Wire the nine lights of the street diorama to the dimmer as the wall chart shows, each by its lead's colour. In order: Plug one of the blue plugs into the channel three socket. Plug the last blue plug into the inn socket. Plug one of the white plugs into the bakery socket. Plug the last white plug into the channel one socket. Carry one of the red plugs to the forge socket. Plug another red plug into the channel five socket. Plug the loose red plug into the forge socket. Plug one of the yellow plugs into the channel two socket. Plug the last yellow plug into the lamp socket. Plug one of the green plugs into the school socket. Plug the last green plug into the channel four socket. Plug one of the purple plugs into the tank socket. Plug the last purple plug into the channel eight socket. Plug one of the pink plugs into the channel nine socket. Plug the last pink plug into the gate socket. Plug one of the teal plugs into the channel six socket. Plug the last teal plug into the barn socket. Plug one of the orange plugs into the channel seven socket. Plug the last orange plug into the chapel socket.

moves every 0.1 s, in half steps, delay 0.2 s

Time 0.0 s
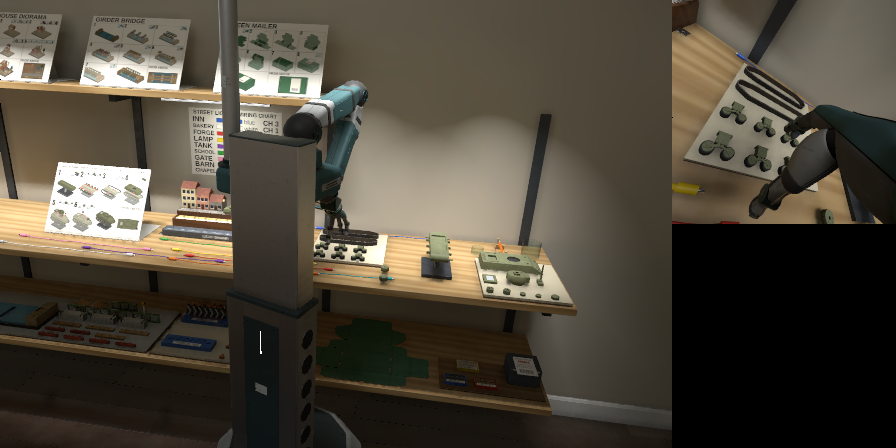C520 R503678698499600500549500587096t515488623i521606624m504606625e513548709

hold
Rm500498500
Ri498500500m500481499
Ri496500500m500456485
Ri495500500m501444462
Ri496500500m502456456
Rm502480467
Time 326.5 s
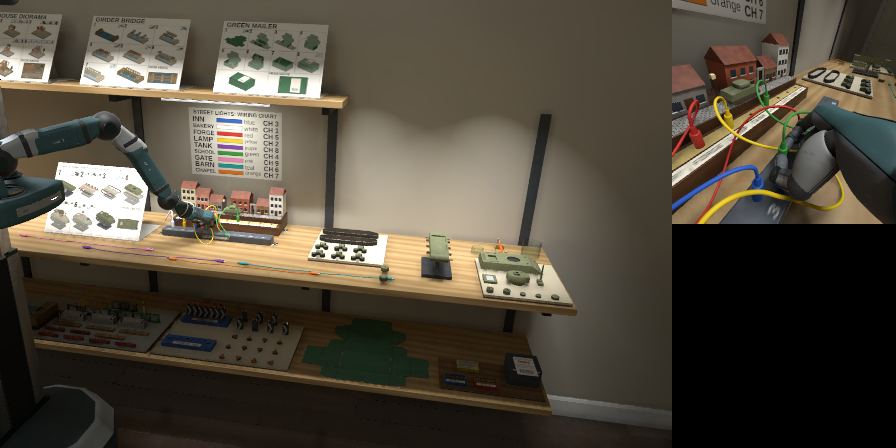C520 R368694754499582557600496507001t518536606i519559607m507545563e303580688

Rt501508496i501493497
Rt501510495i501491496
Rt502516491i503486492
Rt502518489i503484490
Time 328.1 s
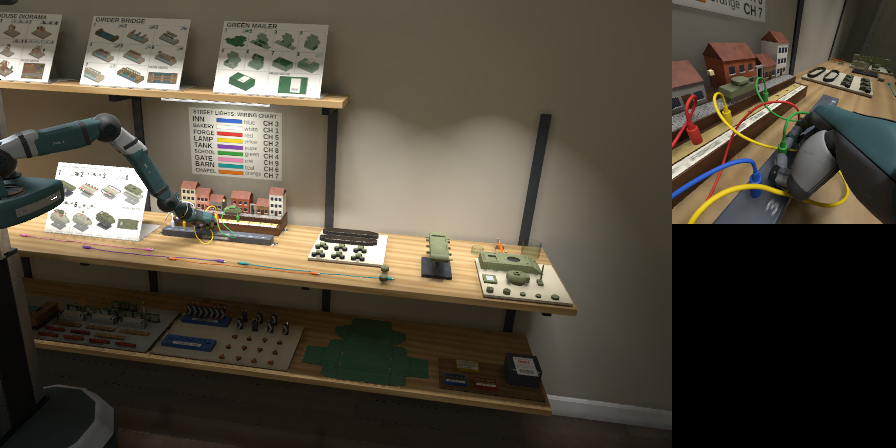C520 R368696753500582558600496506001t519536606i519559607m507545563e303582688

hold
hold
R499504503
R499496503
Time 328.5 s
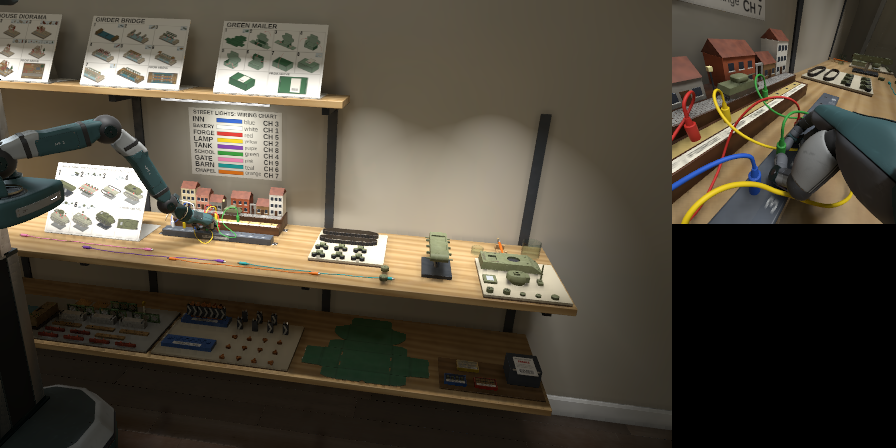C520 R368697753500582558600495506001t519536606i519558607m507545563e303583688

Rt501512493i502489493m500499502
R500496504t500501498i500499498m500499506
Rt499493500i499507500m500499510
Rt499491501i497508500m500500509
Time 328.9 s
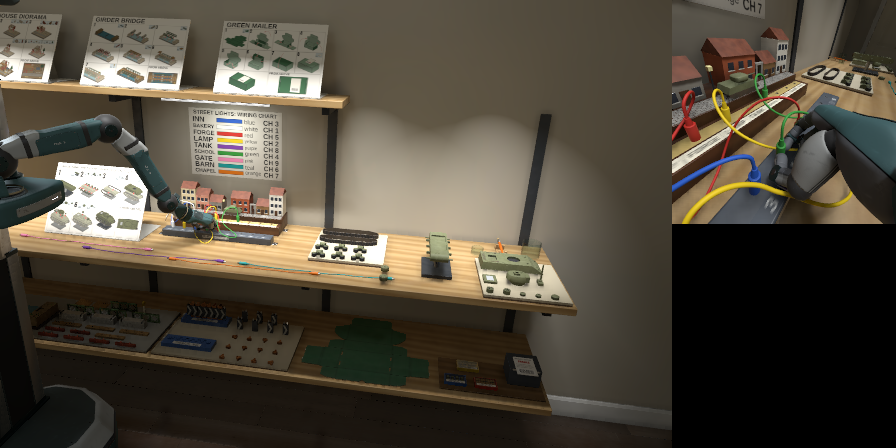C520 R368697753499582557600497506000t519536606i520558608m507544565e303582688

Rt499490502i498509501
Rt500495501i498507501
Rt500499500i498506501
R502498499t500501499
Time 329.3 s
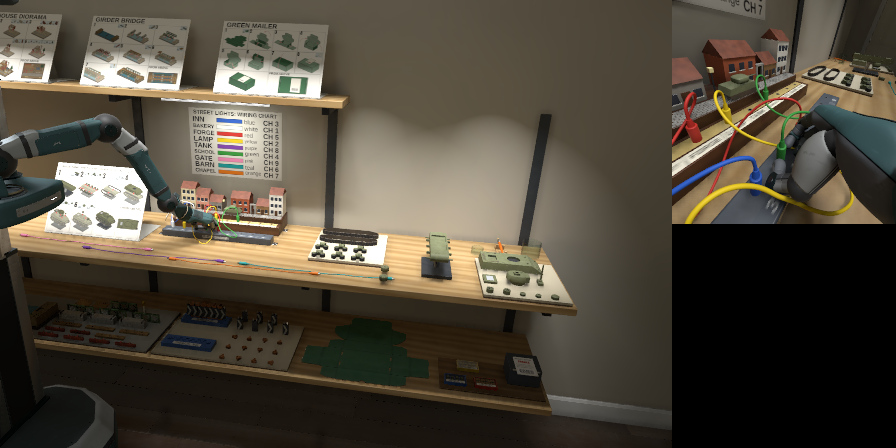C520 R368697753499582557600496506012t517527607i518565607m507544574e303582688

R501490487501502502500
R502478476501504502500
R500452477
R499424485500502500500t500502500i500498499
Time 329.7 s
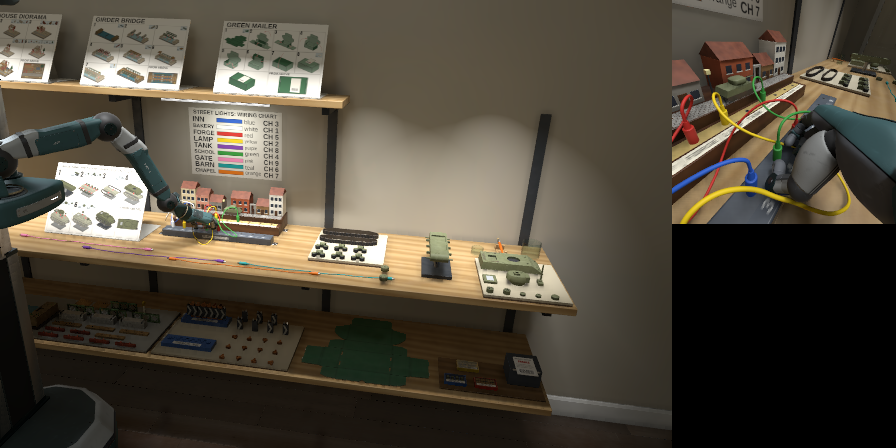C520 R368693750500582557600497504014t518528606i517569608m507544574e303579687

R497398492t500504499i501495498m500499498
R492386490t499500500i501497499m500499501
R471388474t500501499m500499500
R448402457t500503499i500497499m500500498
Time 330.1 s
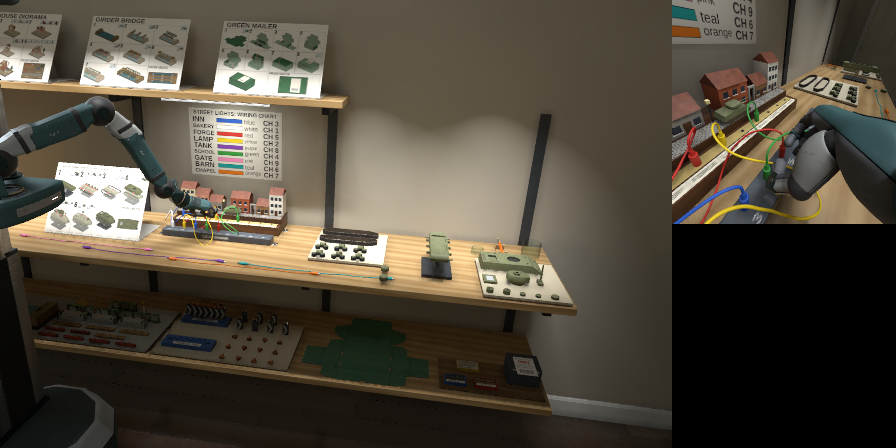C520 R367672747501582558600496504009t517530606i518566607m507543573e299562682

R435430445t501506498i501496498m500500497
R432458444t500497501i500500501m500500501
R440476452499500503500
R453484464
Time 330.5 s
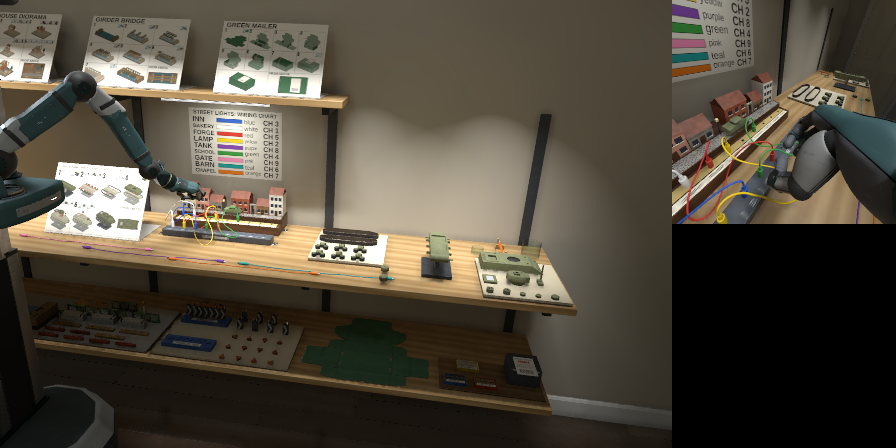C520 R354658735501582557600496503007t518532605i518564607m507543572e290544674

R473492480500500500500
hold
hold
hold
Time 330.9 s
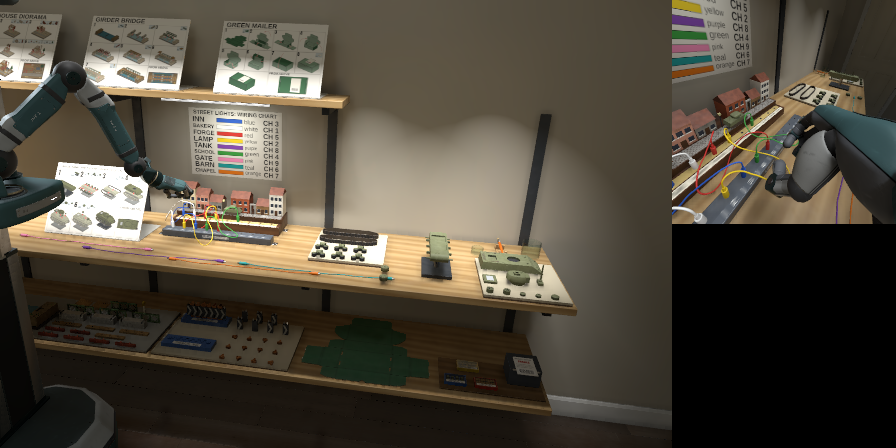C520 R349657732501582557600496503011t517528606i518566608m507543574e286539672

hold
hold
R481506505500504513500
R459512509503510525500
R439516514502514535500
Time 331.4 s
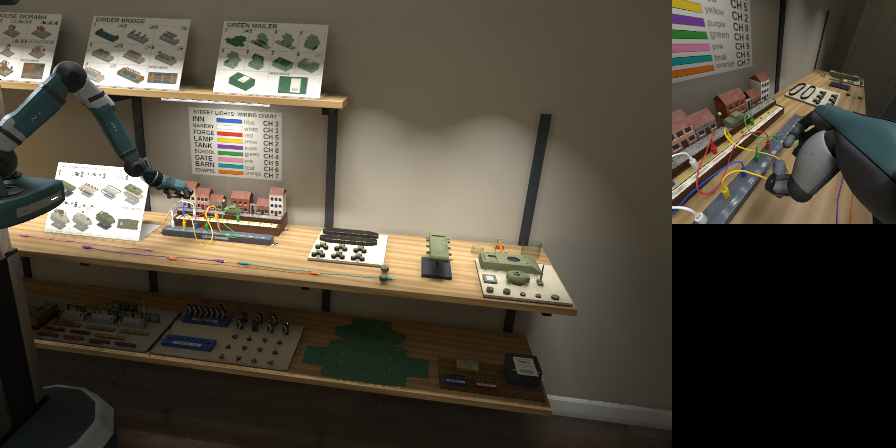C520 R349657732501582557600497503012t517528606i518566608m507543574e286539672

R426522514501520542500
R413528513499524549500
R402530513494530553500
R396530508490532553500
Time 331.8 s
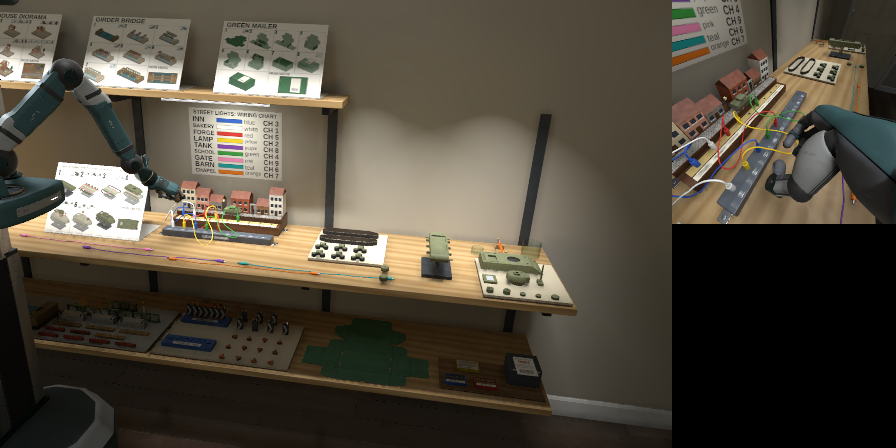C520 R335661734485579560596525491012t517528606i518566608m507543574e281537674

R393530505485536550500
R393532499479538548500
R394532495474540544500
R394532490468540540500
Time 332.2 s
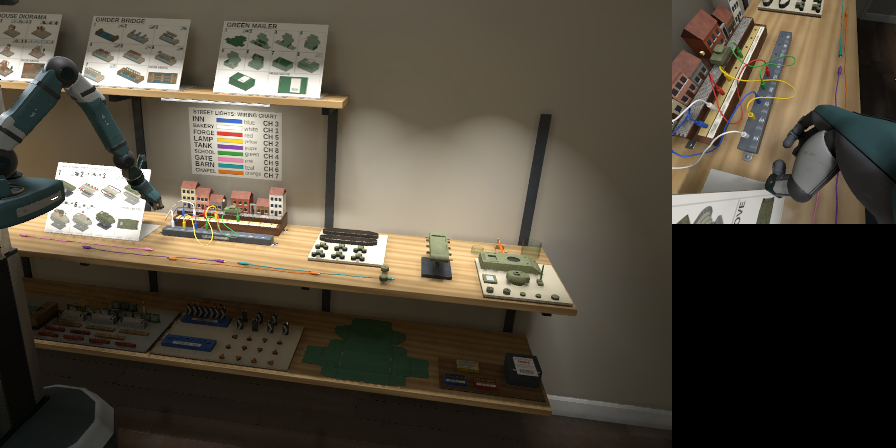C520 R312667736471575559575556465012t517528606i518566608m507543574e275537679

R394532486463540533500
R397532481458542526500
R399534475454542519500
R402534472449540512500
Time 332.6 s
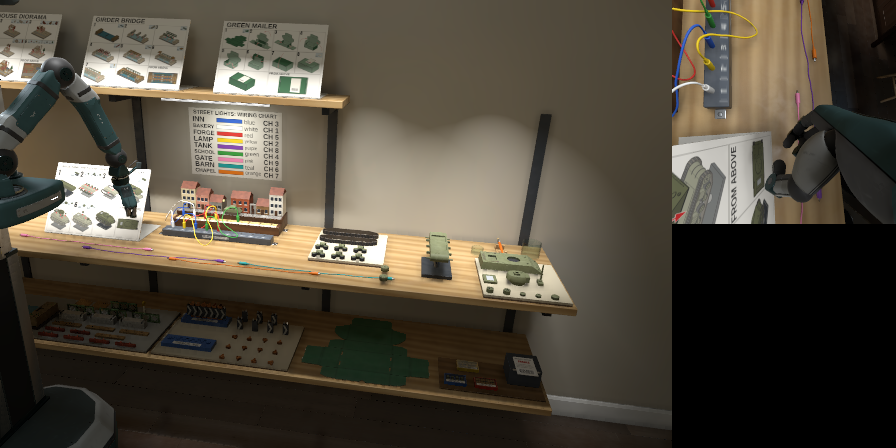C520 R290675733468580551543560433012t517528606i518566608m507543574e268539687

R407536468446536505500
R414538464448534498500
R422540461447530490500
R436544464453526488500
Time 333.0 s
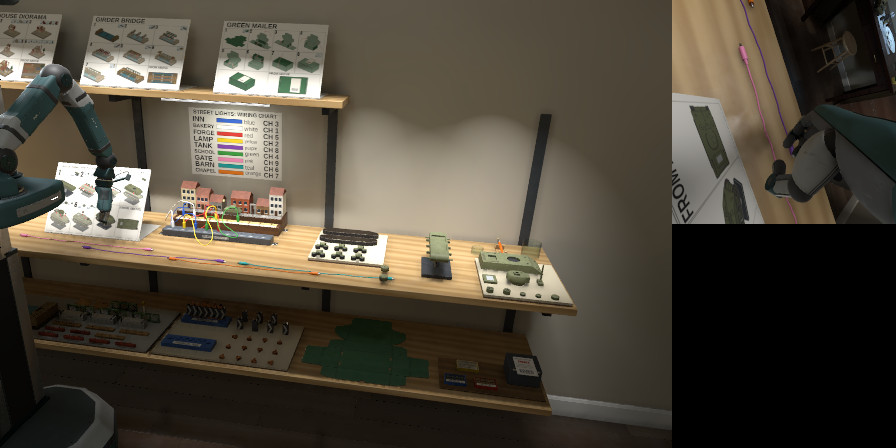C520 R267684725475594524513528405012t517528606i518566608m507543574e260547699

R451550471463518486500
R474552482479510491500
R493546492
R501528497
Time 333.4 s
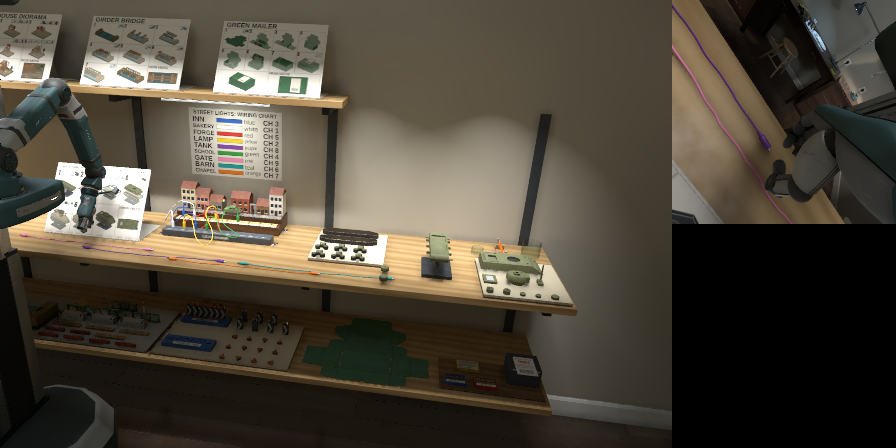C520 R256692718486599502500502400012t517528606i518566608m507543574e253561709

R502510499
hold
hold
R510506486500504500500
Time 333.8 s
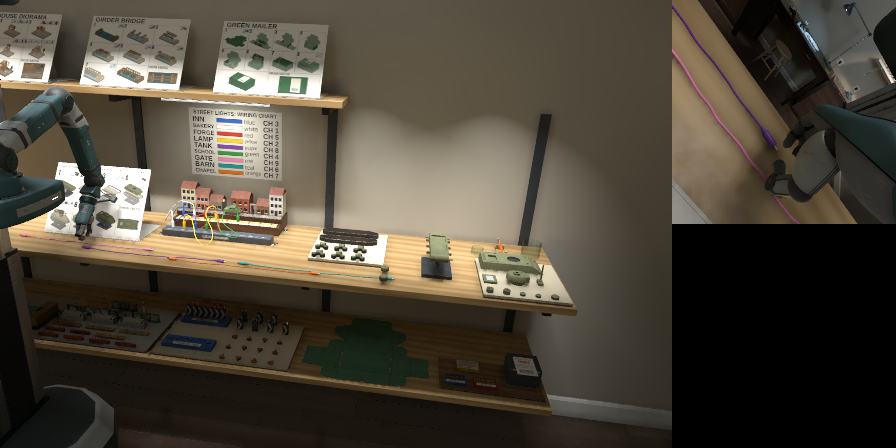C520 R256697718486599501500501400012t517528606i518566608m507543574e253564711

R519514472500508500500
R521526465500508500500
R517534470500508500500t500504500i500497500
R508534482t500502499i500498499m500500499
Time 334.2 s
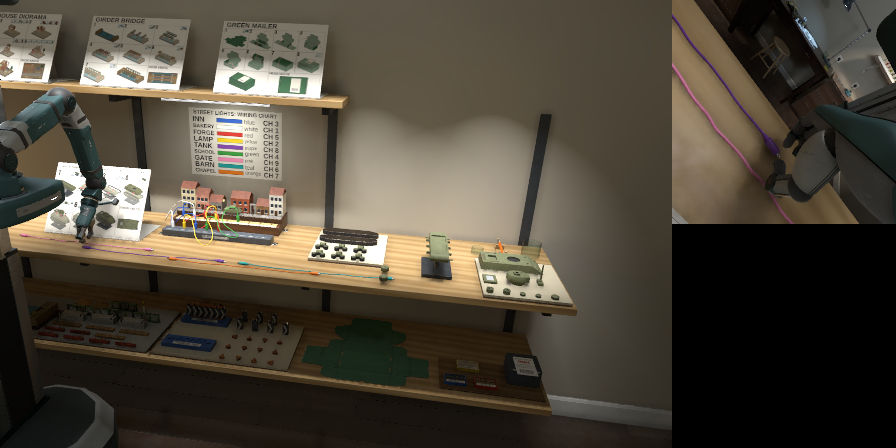C520 R259701713486599501495501400012t517528606i518566608m507543574e257565711

R502528495t500504500i500497500m500501500
R498514501t500501499i500498499
R498504501t500501500i500499500
Ri500499500
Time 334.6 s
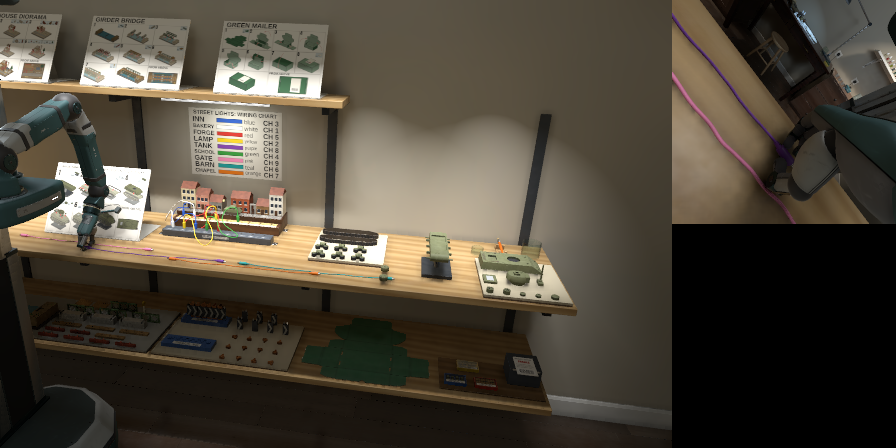C520 R260706711486599501493500400007t517531606i518563607m507544574e259569712

Rt500501500i500498500m500500497
Rt500502499i500497500
Rm500500497
Rt500502499i500497500m500500497
Rm500500497
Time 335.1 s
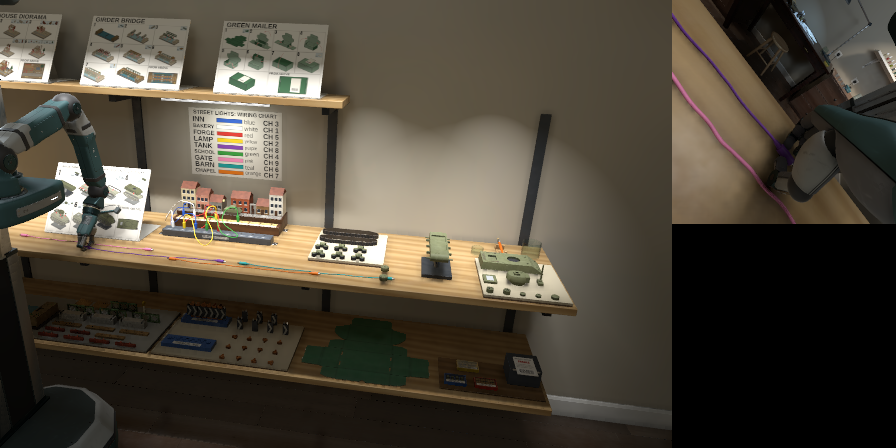C520 R260706711486599501493500400004t517533605i518560606m507544571e259570712

Rt500502500m500500497
Ri500498500m500500497
Rm500500497
Ri500497500m500500497
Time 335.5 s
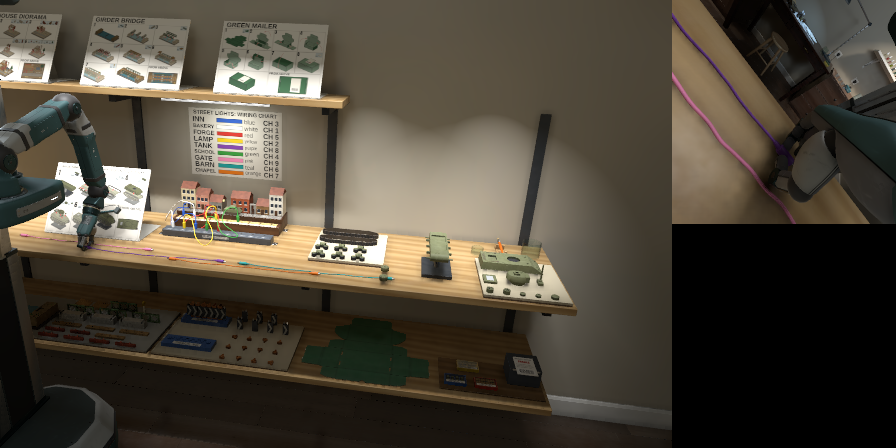C520 R260706711486599501493500400002t517534605i518559606m507544568e259570712

Rt501502500m500501498
hold
R501500502t501503499i501497499
R501488502t501505498i501496499m500500499
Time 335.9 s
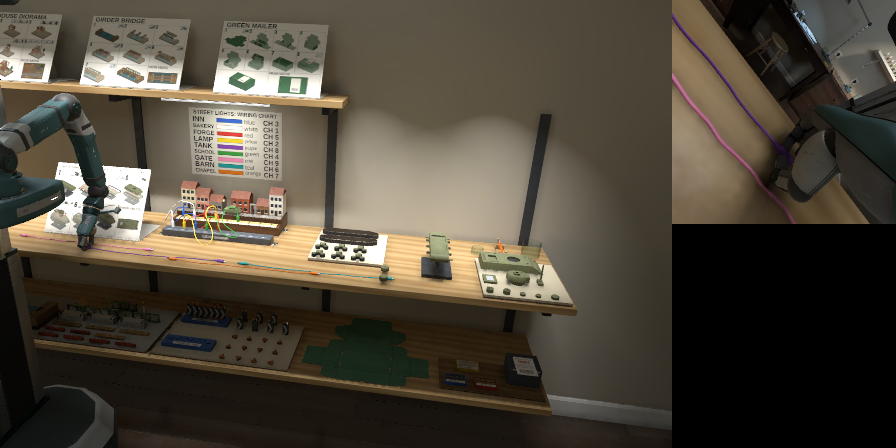C520 R260706711486599501493500400002t518534606i518558607m507545565e259569712

R503472501501498502500
R510462503509490507500m500500498
R520460508518482515500t500502499i500498499m500500499
R528462513527470522500t500501500m500500501
